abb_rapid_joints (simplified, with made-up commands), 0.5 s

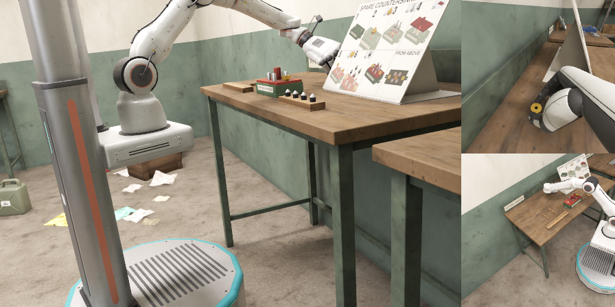R joints 2 41 75 -76 68 127, 825 -197 888, 53 -18 -83, -28 -96 3, 12, tips 22 44 176, 22 89 178, 9 64 89, -14 61 79, -31 59 72. Torso joints 400. Base. Camera -375 -1227 1058, 50 82 -28, 83 -55 -11
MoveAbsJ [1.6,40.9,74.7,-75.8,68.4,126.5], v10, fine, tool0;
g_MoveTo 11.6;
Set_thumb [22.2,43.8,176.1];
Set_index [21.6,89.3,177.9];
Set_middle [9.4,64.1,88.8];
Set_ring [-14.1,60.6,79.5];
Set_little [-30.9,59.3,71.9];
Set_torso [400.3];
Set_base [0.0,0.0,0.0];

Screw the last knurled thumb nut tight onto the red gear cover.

MoveAbsJ [0.2,39.6,78.0,-76.6,69.1,128.8], v50, fine, tool0;
g_MoveTo 0.0;
Set_thumb [23.1,54.0,173.3];
Set_index [22.9,79.3,175.1];
Set_middle [9.4,64.3,88.9];
Set_ring [-14.3,60.9,79.3];
Set_little [-30.2,59.1,72.6];
Set_base [0.1,0.0,0.0];
